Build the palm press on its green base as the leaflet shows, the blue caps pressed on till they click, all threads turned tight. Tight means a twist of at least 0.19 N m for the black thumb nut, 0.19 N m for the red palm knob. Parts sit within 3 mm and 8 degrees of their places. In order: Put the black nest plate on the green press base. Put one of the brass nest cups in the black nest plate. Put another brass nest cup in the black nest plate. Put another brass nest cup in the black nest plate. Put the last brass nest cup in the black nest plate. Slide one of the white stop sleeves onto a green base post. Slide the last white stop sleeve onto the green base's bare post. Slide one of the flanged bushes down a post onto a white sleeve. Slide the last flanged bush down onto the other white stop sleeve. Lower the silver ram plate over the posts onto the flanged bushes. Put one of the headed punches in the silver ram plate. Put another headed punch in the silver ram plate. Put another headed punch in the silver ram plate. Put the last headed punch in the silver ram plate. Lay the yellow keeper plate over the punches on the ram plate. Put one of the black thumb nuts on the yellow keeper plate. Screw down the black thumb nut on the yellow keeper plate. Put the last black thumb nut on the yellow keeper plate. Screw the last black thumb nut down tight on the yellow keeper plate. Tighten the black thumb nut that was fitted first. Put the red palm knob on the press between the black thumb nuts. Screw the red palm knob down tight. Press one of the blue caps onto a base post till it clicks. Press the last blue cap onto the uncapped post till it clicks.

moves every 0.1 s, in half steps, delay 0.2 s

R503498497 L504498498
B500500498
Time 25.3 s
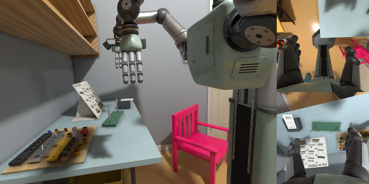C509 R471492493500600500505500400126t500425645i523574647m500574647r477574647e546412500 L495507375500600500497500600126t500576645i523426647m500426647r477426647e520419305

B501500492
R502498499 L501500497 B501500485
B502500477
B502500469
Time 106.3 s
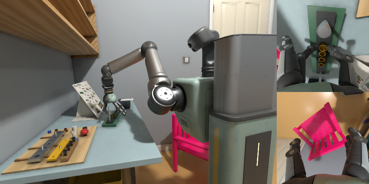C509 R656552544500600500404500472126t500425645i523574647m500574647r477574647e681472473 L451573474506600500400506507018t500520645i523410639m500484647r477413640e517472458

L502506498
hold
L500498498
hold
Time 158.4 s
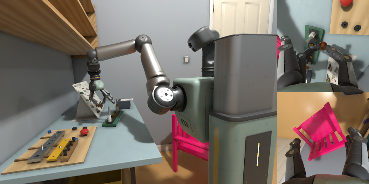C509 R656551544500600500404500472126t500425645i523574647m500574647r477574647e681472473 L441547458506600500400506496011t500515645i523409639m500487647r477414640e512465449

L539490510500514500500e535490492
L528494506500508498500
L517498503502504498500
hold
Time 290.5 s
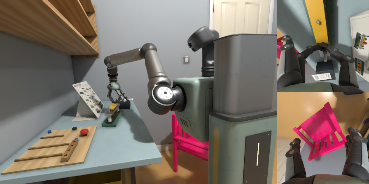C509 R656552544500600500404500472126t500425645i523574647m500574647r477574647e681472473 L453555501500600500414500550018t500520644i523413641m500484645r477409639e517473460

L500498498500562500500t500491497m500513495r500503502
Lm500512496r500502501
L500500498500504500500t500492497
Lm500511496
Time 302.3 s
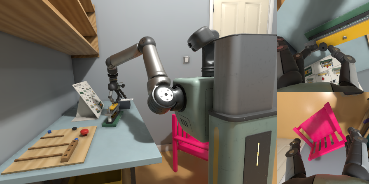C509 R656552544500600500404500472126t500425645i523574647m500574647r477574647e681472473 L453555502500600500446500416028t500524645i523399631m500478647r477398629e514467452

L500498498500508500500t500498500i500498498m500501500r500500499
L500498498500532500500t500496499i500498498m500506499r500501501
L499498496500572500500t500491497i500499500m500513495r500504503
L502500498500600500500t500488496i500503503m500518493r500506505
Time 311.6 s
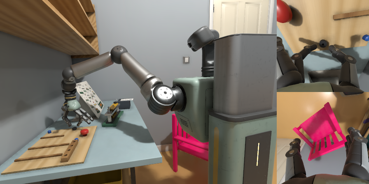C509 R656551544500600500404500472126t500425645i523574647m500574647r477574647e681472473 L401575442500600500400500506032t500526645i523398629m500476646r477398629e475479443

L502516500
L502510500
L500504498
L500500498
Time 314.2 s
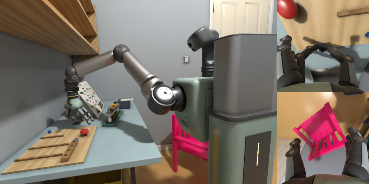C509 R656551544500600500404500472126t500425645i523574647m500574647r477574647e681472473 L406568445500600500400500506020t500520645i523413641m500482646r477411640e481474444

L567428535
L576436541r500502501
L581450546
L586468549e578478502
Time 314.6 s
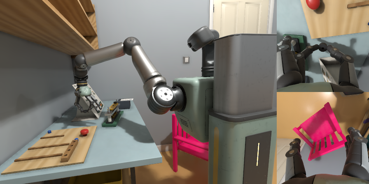C509 R656551544500600500404500472126t500425645i523574647m500574647r477574647e681472473 L420552453500600500400500507020t500520645i523413641m500482646r477411639e497466445

L586484547
L581498544
L572508540
L558512533
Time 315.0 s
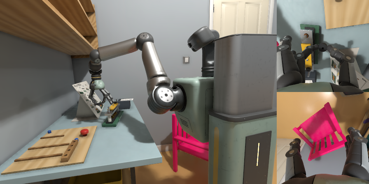C509 R656551544500600500404500472126t500425645i523574647m500574647r477574647e681472473 L439548464499600500400499507020t500520645i523413641m500482646r477413641e515463446

L549512526
L534508517
L523506511
L513504505
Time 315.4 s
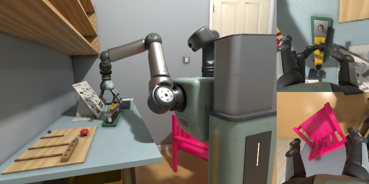C509 R656552544500600500404500472126t500425645i523574647m500574647r477574647e681472473 L451551470500600500400500507020t500520645i523413641m500482646r477413641e524464449

L506502501
hold
hold
hold
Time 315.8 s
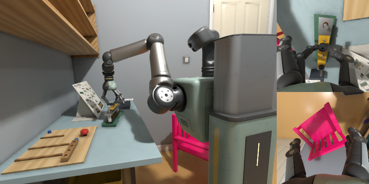C509 R656552544500600500404500472126t500425645i523574647m500574647r477574647e681472473 L452551471500600500400500507020t500520645i523413641m500482646r477413641e525464449

hold
hold
L498500498
hold
hold
hold
L499498496
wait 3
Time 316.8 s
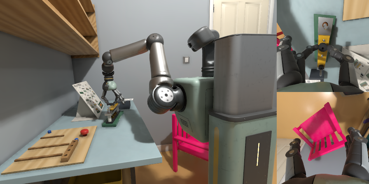C509 R656552544500600500404500472126t500425645i523574647m500574647r477574647e681472473 L452551471500600500400500507020t500520645i523413641m500482646r477413641e525464449

hold
L499500496
L498502492
L496504489
L496506489
L497506488
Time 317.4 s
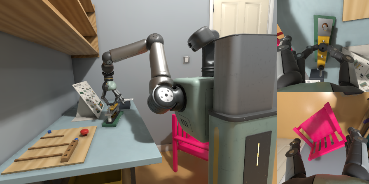C509 R656552544500600500404500472126t500425645i523574647m500574647r477574647e681472473 L451552470500600500400500507020t500520645i523413641m500482646r477413641e525464449

L498504490
L498504492
L499506496
L500504498
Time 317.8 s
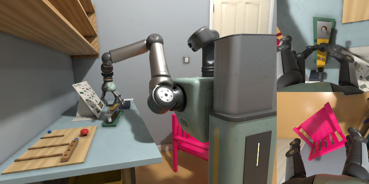C509 R656552544500600500404500472126t500425645i523574647m500574647r477574647e681472473 L451553468500600500400500507020t500520645i523413641m500482646r477413641e525464450

L500504498
L500504498
L500504498
L500504498
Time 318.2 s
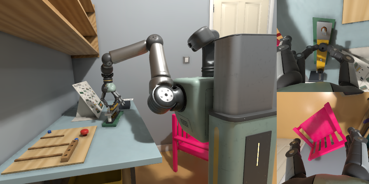C509 R656552544500600500404500472126t500425645i523574647m500574647r477574647e681472473 L451554468500600500400500507020t500520645i523413641m500482646r477413641e524465450

L500504498
L500504498
hold
L500500498
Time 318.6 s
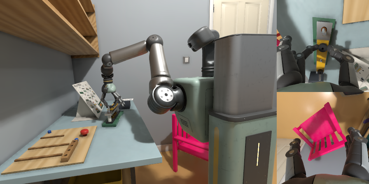C509 R656552544500600500404500472126t500425645i523574647m500574647r477574647e681472473 L451555468500600500400500507020t500520645i523413641m500482646r477413641e524465451

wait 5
L500500498502504498500
L502500498502514498500
L500500498500544500500
L500500498500574502500
L502500498500588500500
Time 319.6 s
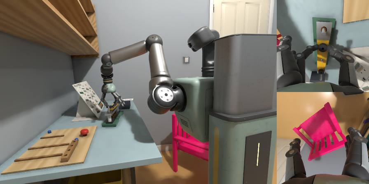C509 R656551544500600500404500472126t500425645i523574647m500574647r477574647e681472473 L451555468501600500401501516020t500520645i523413641m500482646r477413641e524466452

L500500498500592500500
L497500497502592500500e497512515
L499500496502584500500
L502500498500552500500
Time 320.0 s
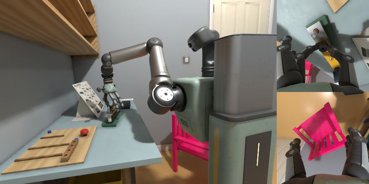C509 R656552544500600500404500472126t500425645i523574647m500574647r477574647e681472473 L451555468500600500431500573020t500520645i523413641m500482646r477413641e524469456

L500500498
L500500498500502500500
hold
Lm500504498
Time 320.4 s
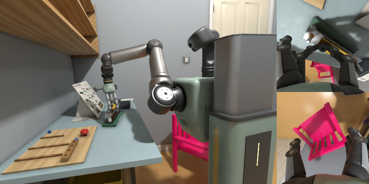C509 R656552544500600500404500472126t500425645i523574647m500574647r477574647e681472473 L451555468500600500458500591020t500520645i523413641m500483646r477413641e524470457

L500498498500496500500t500499500m500501500
L500496498500486502500t500501500m500499500
L501496496500454502500
L502498498502424500500t500501500m500499500
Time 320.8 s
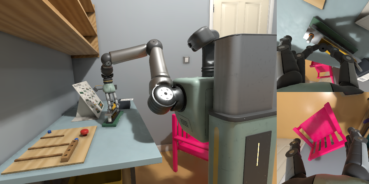C509 R656552544500600500404500472126t500425645i523574647m500574647r477574647e681472473 L451555468500600500453500588022t500521645i523413641m500482647r477413641e525470457

L500498498502410500500t500501500m500499500e496484480
L500500498500408500500t500502500m500498500
L500500498500408500500
L500500498500408500500i500499499r500499499
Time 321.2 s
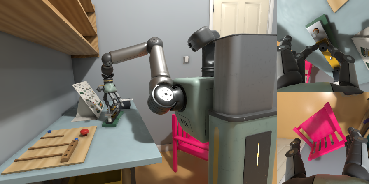C509 R656551544500600500404500472126t500425645i523574647m500574647r477574647e681472473 L451555468500600500410500544025t500523645i523413641m500480647r477413641e525467453

L500500498500408498500t500500499i500492495m500499500r500492495e493482477
L500498498500410498500i500489492m500499500r500489492
L500498498500410500500i500489492r500489492
L500500498500410500500i500491493r500491493
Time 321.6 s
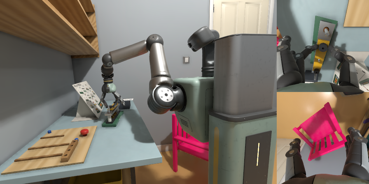C509 R656551544500600500404500472126t500425645i523574647m500574647r477574647e681472473 L451555468500600500403500476027t500524645i523408637m500479647r477408637e524463449

L500500500500408500500t500500501
L498500498500414500500i500496497r500496497
L498498498502448500500
L500498498502480500500
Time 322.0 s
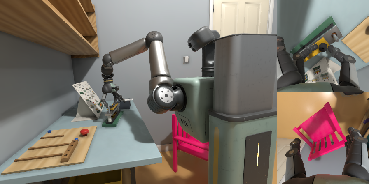C509 R656552544500600500404500472126t500425645i523574647m500574647r477574647e681472473 L451555469500600500439500421028t500524645i523399630m500478647r477399630e523461445

hold
hold
L500498498500504502500t500497500m500502500
Lt500497499m500503499
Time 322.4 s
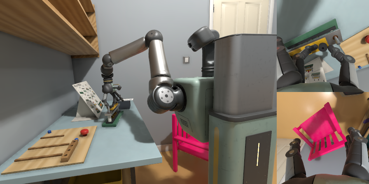C509 R656552544500600500404500472126t500425645i523574647m500574647r477574647e681472473 L451555469500600500446501416027t500524645i523398629m500478647r477398629e523461444

L500500498500506500500t500492497i500503502m500512496r500503502
L500500498500516500500t500498500i500499500m500502500r500499500
L500498498500552500500t500495499i500501500m500505499r500501500
L500498498500590500500t500491497i500504503m500512496r500504503e502512518
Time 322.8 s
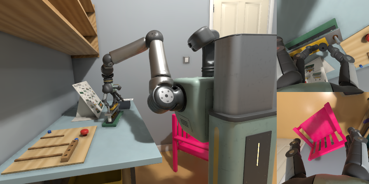C509 R656551544500600500404500472126t500425645i523574647m500574647r477574647e681472473 L451555469500600500440500420022t500521645i523400631m500481646r477400631e524461445

L500500498500606500500t500488495i500506505m500518493r500506505
L499498496500610500500t500489496i500506505m500515494r500506505
L499498496498610500500t500490497i500506505m500513495r500506505
L500498498500608500500t500491498i500507505m500512496r500507505e503516522
